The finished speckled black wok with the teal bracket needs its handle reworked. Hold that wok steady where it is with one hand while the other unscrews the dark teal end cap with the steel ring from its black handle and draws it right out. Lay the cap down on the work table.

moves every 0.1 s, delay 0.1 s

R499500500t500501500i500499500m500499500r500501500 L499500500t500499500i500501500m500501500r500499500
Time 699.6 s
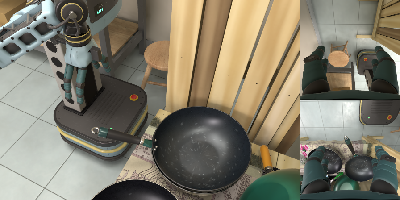C549 R458628381500600500542500591112t519434631i519566631m481566631r481434631e391608368 L583659515500600500458500409111t519566631i519434631m481434631r481566631e530606571

R497505497501501498500t500512500i500488500m500488500r500512500 L489504499t500488500i500512500m500512500r500488500
R494514492503501496500 L474510496
R491524487506502492500t500511500i500489500m500489500r500511500e475525517 L458517493t500489500i500511500m500511500r500489500
R488531484507503490500t500510499i500490499m500490499r500510499e470536523 L446522490t500489500i500511500m500511500r500489500
R487536485508504487500t500511500i500490500m500490500r500510500 L440525487t500489500i500511500m500511500r500489500
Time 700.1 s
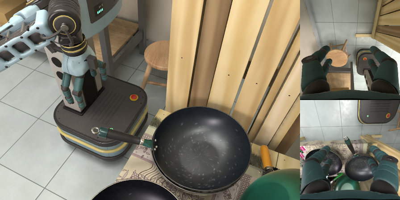C549 R456633378505600504543494590091t519447631i519554632m481554632r481446632e386611370 L575662513500600500458500409091t519553631i519446631m481446631r481554631e529607574

R487537486507505486500t500511500i500489500m500489500r500511500 L437526485t500489500i500511500m500511500r500489500
R487536489507506486500t500512500i500489500m500489500r500511500 L437527483t500489500i500511500m500511500r500489500
R487534491506506486500t500512500i500489500m500489500r500511500 L437527481t500489500i500511500m500511500r500489500
R488532493505506485500t500512500i500489500m500489500r500511500 L438527479499499501500t500489500i500511500m500511500r500489500
R488530495504506485500t500505500i500489500m500489500r500511500e482536546 L438526477497497501500t500488500i500511500m500511500r500489500
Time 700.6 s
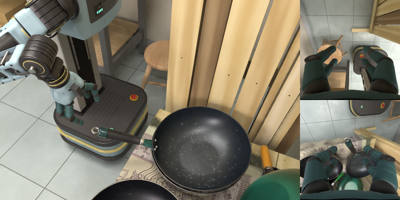C549 R451648373525596515547475585057t519465631i519539631m481539631r481461631e373627384 L549673506501600500458501409058t519536631i519461632m481461632r481539632e525610578

R489528498503506485500t500505500i500495500m500495500r500505500e488537547 L439526475494492501500t500495500i500512500m500512500r500488500
R490526500503506485500i500495500m500495500r500505500 L440526473491487502500t500494500i500505500m500505500r500495500
R491524501502507485500t500504499i500495499m500495499r500505499 L442525469490483502500i500506500m500506500r500494500
R492522502502507484500t500510497i500484496m500484496r500516496 L444525467489481502500t500494499i500506499m500506499r500494499e509518481
R492519502501507484500t500504499i500494499m500494499r500506499 L445523463489480502500t500490497i500514496m500514496r500486496e512521473
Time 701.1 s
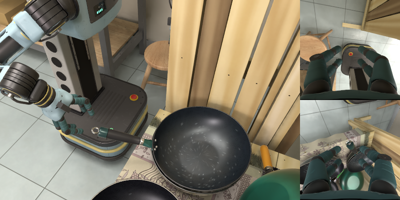C549 R448659372545588517547461579042t519471631i519530631m481530631r481470631e367641404 L527684496501600493470493405038t519526632i519472632m481472632r481528632e527616575

R493518503501507484500t500498501i500501501m500501501r500499501 L447522460489479502500t500500499i500501500m500501500r500499500
R493516503501507485500e512527547 L449521457489478502500t500503500
R494515504501507485500i500505501m500505501r500495501e517527546 L452520453490478502500
R495514504500506485500e518524544 L456518450491477502500t500502501
R495513505500506485500 L460515447491477501500i500499500m500499500r500501500
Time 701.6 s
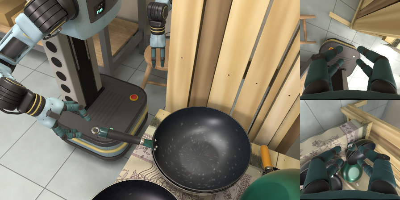C549 R445667373567573512544448573039t519472631i519527631m481527631r481473631e369652424 L504694476503598478503478402032t519525630i519476631m481476631r481524631e532627560

R495512505500506485500 L463512444492476500500
R496510505500507484500 L467509442493476500500
R497509504499507484500 L471507440494476499500
R497508504499507484500 L475504438494476498500
R497507504499506485500 L479500439495476497500
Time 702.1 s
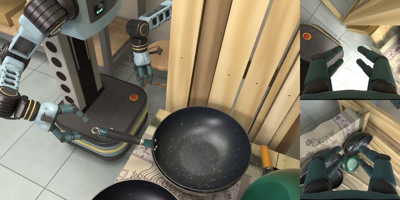C549 R444671374583556505537439569040t519472631i519528631m481528631r481472631e375657441 L491699452512595472535469411033t519525631i519475631m481475631r481525631e529643533

R498506504499506484500e515503525 L482498442496478497500
R499506504499506485500e513501522 L486496448497480497500e472503444
R499505504499506486500 L490495454497483497500e478493450
R500504503499505489500 L494496467498488497500e486489463
R500501502
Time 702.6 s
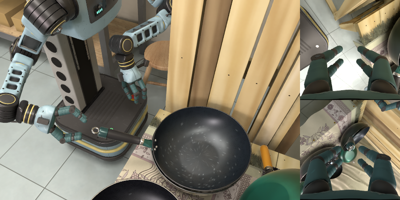C549 R444673375593537497529432567040t519472631i519528631m481528631r481472631e382659452 L484698429524593473558464427033t519525631i519475631m481475631r481525631e518648507

L500498493499497499500
hold
hold
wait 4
R500499502 L500499502
hold
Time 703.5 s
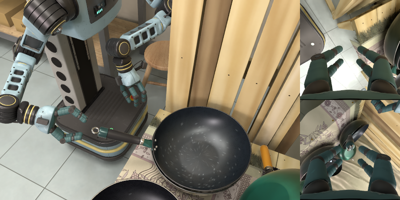C549 R444674375594533495528431567040t519472631i519528631m481528631r481472631e384660454 L484697426526593473560463429033t519525631i519475631m481475631r481525631e516646502

hold
hold
R499499501503501499500 L501499499
R499499501520507498500 L506492491499499498500
R500499501540514497500 L512483481497498496500e502484486
R500500500555519496500 L520474470495496493500e503474479
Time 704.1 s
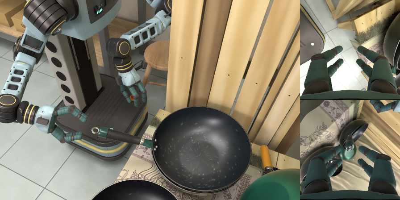C549 R444673376594533495529427562040t519472631i519528631m481528631r481472631e384659454 L485697426526593473560462429033t519525631i519475631m481475631r481525631e516646502

R500500501561521496500 L525468463492495491500e500471476
R500499501563522496500 L529468457490494488500
R500499501563522496500 L531471455488493486500
R500499501563522496500 L532483457488493485500e491478478
R500500501563522495500 L532496462488494486500e490482480
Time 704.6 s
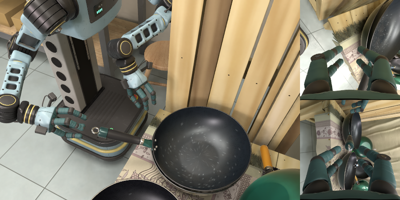C549 R444673376594533495532408478040t519472631i519528631m481528631r481472631e379656454 L496685410541585466559448438033t519525631i519475631m481475631r481525631e515636493

R499500501563522495500 L530510469491496490500
R499499501563522495500e495496499 L526520477
R499499501563522496500 L521523485
R500499501563522496500e501501500 L515522491
R500499501563522496500e501501500 L509515495
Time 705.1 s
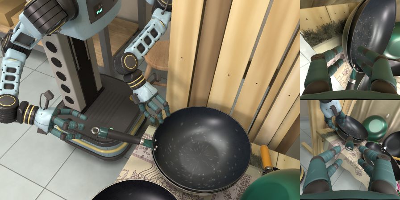C549 R444674376594533495508464407040t519472631i519528631m481528631r481472631e375653453 L508688397553575461554434448033t519525631i519475631m481475631r481525631e511632487

R500499501563523495500
R500499501564523495500e502502500
R500500501564522496500
R500500501563522496500e499500499
R500500501563522496500e502502500 L500500501
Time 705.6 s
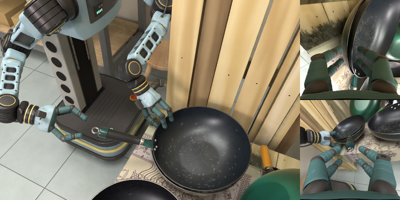C549 R444673376594533495478552417040t519472631i519528631m481528631r481472631e375653453 L510692396553575461554434448033t519525631i519475631m481475631r481525631e510634486

R500499501563523496500
R500499501563523496500e502501500
R500499501563522496500e501500500
R499499501563522495500e501501500
R499499501563522495500e503503500
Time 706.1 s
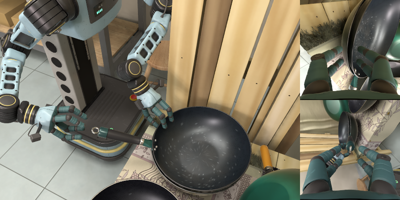C549 R444674376594533495466594490040t519472631i519528631m481528631r481472631e375653453 L510692396553575460554434448033t519525631i519475631m481475631r481525631e510634486

R500499501563522496500
R500499501564522496500
R500499501560521496500
R499500500543515497500
R499500500523508499500
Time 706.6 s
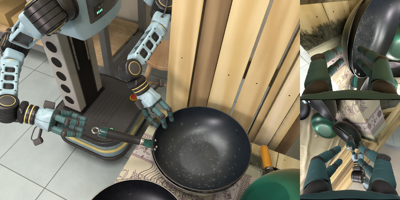C549 R444673376594533495482562576040t519472631i519528631m481528631r481472631e373651452 L510692396553575461554434448033t519525631i519475631m481475631r481525631e510634486

R500499501509503500500
R500499501502501500500
hold
hold
R504501501 L499499502t500495500i500505500m500505500r500495500
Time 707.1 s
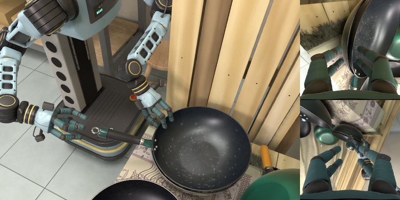C549 R444673376594533495492537592040t519472631i519528631m481528631r481472631e372650452 L510692396553575461554434448033t519525631i519475631m481475631r481525631e510634486

R508502501e505505499 L499499502500499500500
R511503501 Lt500495500i500505500m500505500r500495500
R512504501 Lt500495500i500505500m500505500r500495500
R511504501 Lt500495500i500505500m500505500r500495500
R511504501 Lt500495500i500505500m500505500r500495500
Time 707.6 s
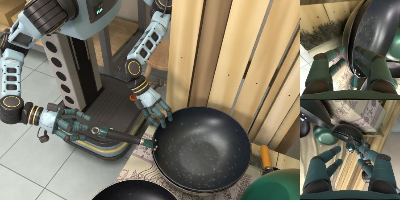C549 R447675376594533495492538592040t519472631i519528631m481528631r481472631e373651451 L510692396554575461555434448020t519518631i519481631m481481631r481519631e510634486

R510503500 Lt500495500i500505500m500505500r500495500
R509502500 Lt500495500i500505500m500505500r500495500
R508502500 Lt500495500i500501500m500505500r500495500
R507502500 Lt500495500m500501500r500495500
Lt500499499i500502499m500502499r500499499
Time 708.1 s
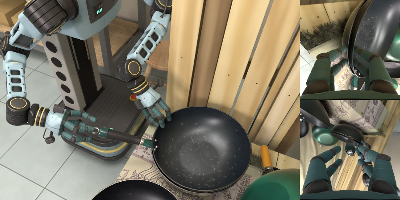C549 R452676375594533495492538592040t519472631i519528631m481528631r481472631e374653450 L510692396554575461555434448010t519511631i519485632m481486632r481512631e510634486

Lt500495497i500512496m500511496r500491496
R501500501 Lt500490495i500520491m500520491r500484492
L499499501500500500500t500486493i500525488m500524488r500478489
Li500523489
Li500521490m500521489r500479489
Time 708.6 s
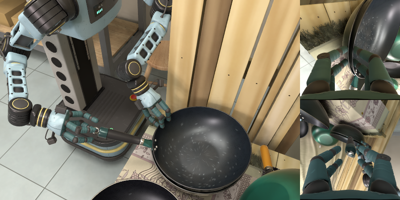C549 R453677375594533495492538592040t519472631i519528631m481528631r481472631e374653450 L510693396553575461555435448005t519509630i519489630m481489630r481510631e510634486

Lm500520490
hold
L499496501
L499495501
hold
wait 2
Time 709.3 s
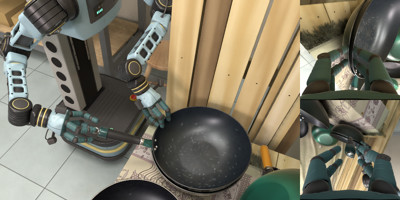C549 R453677375594533495492538592040t519472631i519528631m481528631r481472631e374653450 L510692396553575462555435448004t519509630i519489630m481490630r481510631e510634486

R500499501t500502500i500499500m500499500r500501500
R505501501t500505500i500495500m500495500r500505500
R510503501500500499500t500505500
R513505501t500505500i500495500m500495500r500505500
R514505500t500505500i500495500m500495500r500505500
R512504501500501499500t500505500i500495500m500495500r500505500
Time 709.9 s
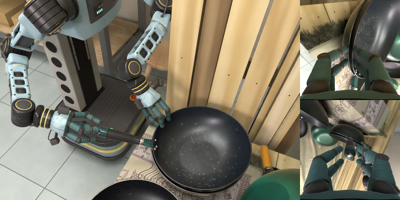C549 R455678375594533495492538592031t519476631i519524631m481524631r481476631e375654449 L510692396553576462555435448004t519509630i519489630m481490630r481510631e510634486

R509502500t500505500i500495500m500495500r500505500
R505501501499500499500t500505500i500495500m500495500r500505500
R502500501498499500500t500505500i500495500m500495500r500505500
R500500501496499501500t500505500i500495500m500495500r500505500
R500499501493498501500t500505500i500495500m500495500r500505500
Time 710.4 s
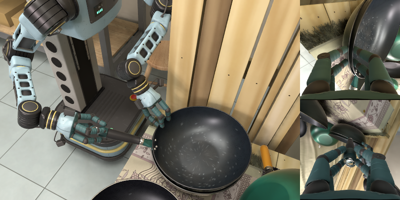C549 R459679375595531495493538592016t519485631i519517631m481517631r481483631e377656448 L510692396553576462555435448004t519509630i519489630m481490630r481510631e510634486

R500499501486495501500t500506500i500495500m500495500r500505500
R500499501477492501500t500500499i500495500m500500499r500500499
R499499501462487503500t500502499i500498499m500497499r500503499 Lr500478488
R500499501448483504500t500507497i500490496m500490496r500511496
R500499501439480504500t500512495i500483492m500482492r500521491
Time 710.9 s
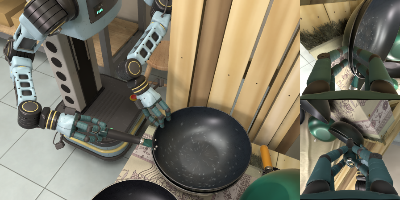C549 R459679375595532495484559579007t519488631i519512632m481514631r481485631e377657449 L510692396553576462555435448004t519509630i519489630m481490630r481510631e510634486

R499499501436479504500t500514493i500478488m500478489r500523488
R499499501434478505500i500479489m500481490r500522489
R499499501433478505500t498511495i500478489
R499498501433478505500i500479489
R499499501434478505500
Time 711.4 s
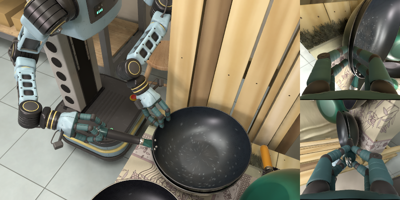C549 R459679375595532494468595506000t521494629i519510630m481506629r481491630e381659450 L510692396553576462555435448004t519509630i519489630m481490630r481510631e510634486

R499499501434478505500
R499499501434477505500
R499499501434477505500
R499499501434477505500
R499499501434478505500
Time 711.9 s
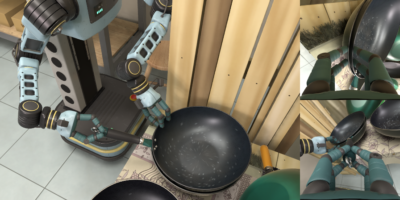C549 R459679375595532494479546414000t521494629i519510630m481506629r481491630e384660451 L510692396553576462555435448004t519509630i519489630m481490630r481510631e510634486

R499499501434478505500
R499499501434478505500
R499499501434477505500
R499499501434477505500
R499499501434478505500e507505501
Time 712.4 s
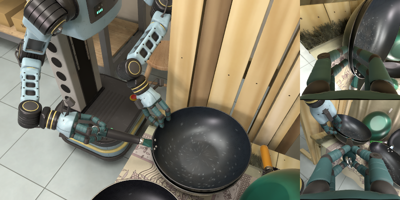C549 R459679375595532494510455411000t521494629i519510630m481506629r481491630e386662452 L510692396553576461555435448004t519509630i519489630m481489630r481510631e510634486

R499499501434478505500
R499499501433478505500
R499499501433478505500
R499499501434478505500
R499499501434478505500 Lt500487494i500519491
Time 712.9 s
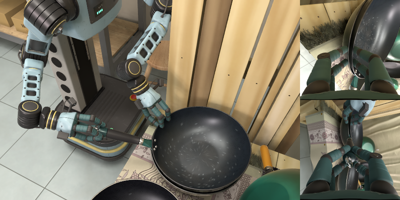C549 R459679375595532495530406482000t521494629i519510630m481506629r481491630e388663452 L510692396553576461555435448004t518509630i519489630m481489630r481510631e510634486

R499499501434478505500
R499499501434478504500
R499499501434478504500
R499499501433478504500
R499499501437480504500
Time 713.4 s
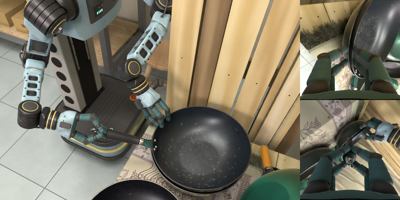C549 R459679375595532495525436573000t521494629i519511630m481506629r481491630e389664452 L510692396553576461555435448004t518509630i519489630m481489630r481510631e510634486

R499499501455486503500
R499499501475492502500
hold
hold
hold
